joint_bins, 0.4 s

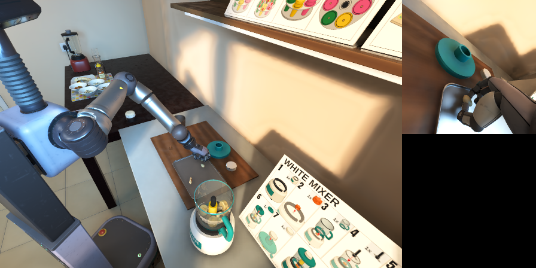R joints 105 -20 -41 110 134 -10 -52, 430 -371 10, 0 0 -100, 31 -95 0, 4, tips 15 26 90, 15 50 91, 6 37 57, -8 34 51. Torso joints 755. Base. Camera -191 -677 726, 70 35 -62, 44 -90 -1

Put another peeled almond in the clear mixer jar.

162 140 140 142 108 145 129 0 128 127 129 127 129 129 128 128 127 128 129 126 128 128 128 128
